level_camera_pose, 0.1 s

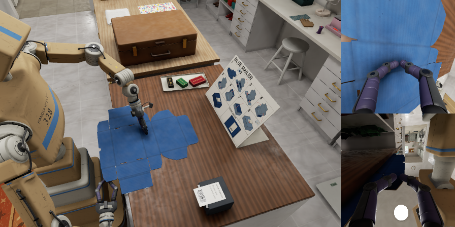R -295 1025 483, -18 -7 98, -98 -10 -18, 5, tips 0 -11 146, 0 10 147. L -128 987 753, 29 84 -46, 37 -54 -75, 1, tips 0 11 146, 0 -6 145. Base. Camera 1865, 0 75 67, 100 -1 0
R426756371482493598402490482005t500500500i500500500 L468747438529584454537446425001t500500500i500500500 B500500500

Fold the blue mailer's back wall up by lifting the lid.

R423756385483492598402490482005 L468747438529584454537446424012t500501500i500488504
